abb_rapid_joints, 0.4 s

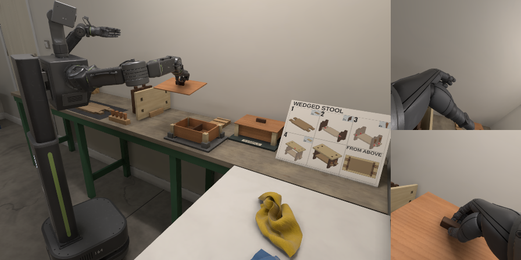R joints 120 70 -117 104 104 -33 18, 569 -261 307, 17 40 -90, 93 24 28, 10, tips 13 31 104, 18 53 106, 3 53 105, -8 34 55, -18 33 50. L joints 36 81 11 126 92 -49 105, 436 250 564, 38 -92 -9, -92 -39 1, 81, tips 13 10 103, 18 -89 104, 3 -89 105, -11 -90 102, -24 -88 86. Torso joints 722. Base. Camera -276 -1411 617, 59 71 -39, 77 -64 0
T_ROB_R: MoveAbsJ [120.2,70.4,-117.0,103.8,104.1,-32.7,18.2], vmax, fine, tool0;
T_ROB_R: g_MoveTo 9.6;
T_ROB_R: Set_thumb [13.3,30.5,103.7];
T_ROB_R: Set_index [18.4,52.5,106.1];
T_ROB_R: Set_middle [2.8,53.0,105.4];
T_ROB_R: Set_ring [-8.3,33.5,55.4];
T_ROB_R: Set_little [-18.1,33.0,49.8];
T_ROB_L: MoveAbsJ [36.1,81.4,11.1,126.1,92.1,-48.5,105.3], vmax, fine, tool0;
T_ROB_L: g_MoveTo 80.6;
T_ROB_L: Set_thumb [12.7,10.3,103.3];
T_ROB_L: Set_index [17.8,-89.0,104.3];
T_ROB_L: Set_middle [3.3,-89.5,105.3];
T_ROB_L: Set_ring [-10.6,-90.1,102.1];
T_ROB_L: Set_little [-23.6,-87.9,85.7];
Set_torso [721.6];
Set_base [0.0,0.0,0.0];

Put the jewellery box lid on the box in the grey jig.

T_ROB_R: MoveAbsJ [109.7,72.2,-116.1,87.7,123.5,-37.0,-10.2], vmax, fine, tool0;
T_ROB_R: g_MoveTo 0.0;
T_ROB_R: Set_thumb [14.8,42.6,99.3];
T_ROB_R: Set_index [17.9,45.9,104.2];
T_ROB_R: Set_middle [3.0,49.3,104.0];
T_ROB_R: Set_ring [-8.3,33.7,55.9];
T_ROB_R: Set_little [-18.3,33.2,49.7];
Set_base [-0.1,0.2,0.0];
